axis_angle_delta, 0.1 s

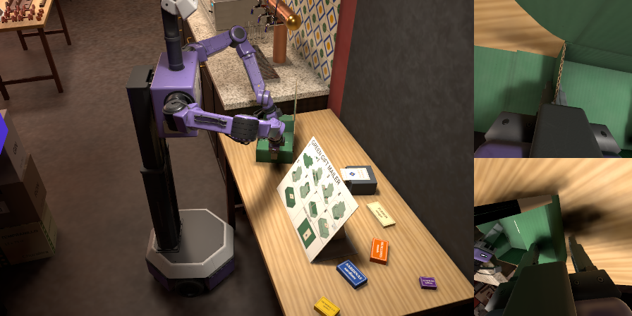R 466 -46 81, 6 43 -90, -13 -89 -43, 61. L 523 218 20, 45 -6 -89, -14 -99 0, 6. Base. Camera 301 -1591 1279, -1 78 -62, 100 -1 -3

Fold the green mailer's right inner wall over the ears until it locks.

right position: 0.5 2.4 0.0; rotation: -0.99 0.14 0.00 11.4
left position: 0.0 0.0 -0.8; rotation: 0.63 0.03 -0.77 0.3; gripper: 0.0
base: 0.0 0.0 0.0
